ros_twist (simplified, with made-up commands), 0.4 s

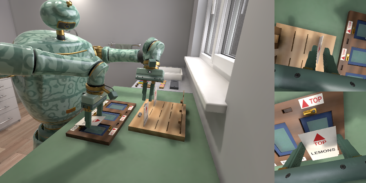R 475 -88 56, -10 -4 -99, 33 -94 1, 75. L 626 72 135, 11 -34 -93, -95 -30 0, 16. Base. Camera 926 -443 377, -53 78 -34, 82 57 2

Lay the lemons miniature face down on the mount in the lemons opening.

right_twist: {linear: {x: 0.040, y: 0.013, z: -0.059}, angular: {x: 0.00, y: 0.01, z: 0.00}}
right_gripper: {position: 0.072}
left_twist: {linear: {x: -0.001, y: 0.002, z: -0.073}, angular: {x: 0.00, y: 0.00, z: 0.00}}
left_gripper: {position: 0.016}
cmd_vel: {linear: {x: 0.000, y: 0.000}, angular: {z: 0.000}}
